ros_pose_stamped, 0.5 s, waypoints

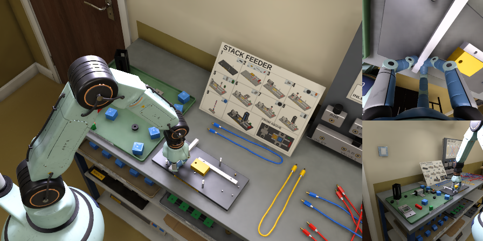R 363 -213 930, 0 0 -100, -7 -100 0, 8, tips 0 -19 146, 8 6 143, -4 6 145. Base. Camera -181 -621 2104, 49 35 -80, 57 -82 -1
pose: {position: {x: 0.3626, y: -0.2132, z: 0.9302}, orientation: {x: -0.999, y: 0.036, z: 0.000, w: 0.001}}
gripper: {position: 0.0078}
thumb: {thumb_x: 0.0000, thumb_y: -0.0189, thumb_z: 0.1461}
index: {index_x: 0.0081, index_y: 0.0059, index_z: 0.1433}
middle: {middle_x: -0.0037, middle_y: 0.0057, middle_z: 0.1447}
base: {forward: 0.0000, left: 0.0000, turn_left: 0.000}

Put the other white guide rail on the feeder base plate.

pose: {position: {x: 0.3210, y: -0.2107, z: 0.9301}, orientation: {x: -0.994, y: 0.112, z: -0.001, w: 0.002}}
gripper: {position: 0.0000}
thumb: {thumb_x: 0.0000, thumb_y: -0.0035, thumb_z: 0.1388}
index: {index_x: -0.0037, index_y: -0.0020, index_z: 0.1354}
middle: {middle_x: 0.0109, middle_y: -0.0055, middle_z: 0.1340}
